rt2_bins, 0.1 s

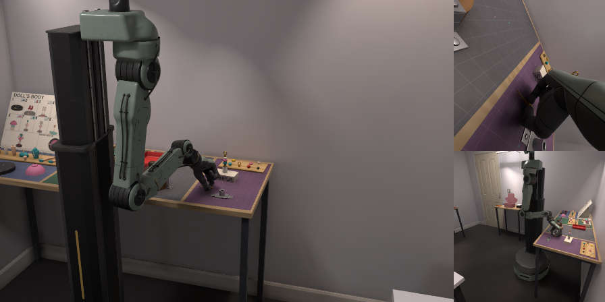R 264 350 805, 45 -5 -89, 12 99 0, 0, tips 22 42 128, 25 68 130, 8 52 79, -13 49 71. Base. Camera 555 -1421 1637, -12 93 -35, 99 14 2

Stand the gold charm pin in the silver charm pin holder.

0 130 126 139 128 132 128 255 128 128 128 128 128 128 128 129 127 128 129 126 128 128 128
